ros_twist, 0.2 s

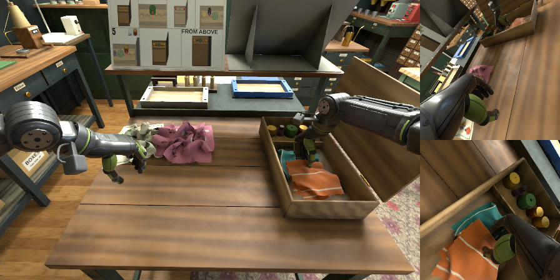R 575 -325 45, -48 -12 -87, 85 20 -49, 24, tips 15 27 124, 21 67 125, 4 66 126, -12 67 122, -27 68 110. L 430 213 154, 2 1 -100, -70 71 -1, 36, tips 15 -21 125, 21 -72 125, 4 -72 125, -13 -73 122, -27 -75 109. Base. Head 0 40. Camera 109 14 539, 76 -1 -65, 0 -100 1

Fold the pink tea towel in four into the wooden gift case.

right_twist: {linear: {x: 0.010, y: -0.001, z: 0.088}, angular: {x: 0.04, y: -0.08, z: 0.00}}
right_gripper: {position: 0.024}
right_thumb: {thumb_x: 0.000, thumb_y: 0.000, thumb_z: 0.000}
right_index: {index_x: 0.000, index_y: 0.000, index_z: 0.000}
right_middle: {middle_x: 0.000, middle_y: 0.000, middle_z: 0.000}
right_ring: {ring_x: 0.000, ring_y: 0.000, ring_z: 0.000}
right_little: {little_x: 0.000, little_y: 0.000, little_z: 0.000}
left_twist: {linear: {x: 0.000, y: 0.000, z: 0.000}, angular: {x: 0.00, y: 0.00, z: 0.00}}
left_gripper: {position: 0.036}
left_thumb: {thumb_x: 0.000, thumb_y: 0.000, thumb_z: 0.000}
left_index: {index_x: 0.000, index_y: 0.000, index_z: 0.000}
left_middle: {middle_x: 0.000, middle_y: 0.000, middle_z: 0.000}
left_ring: {ring_x: 0.000, ring_y: 0.000, ring_z: 0.000}
left_little: {little_x: 0.000, little_y: 0.000, little_z: 0.000}
cmd_vel: {linear: {x: 0.000, y: 0.000}, angular: {z: 0.00}}
head: {pan: 0.00, tilt: 0.00}
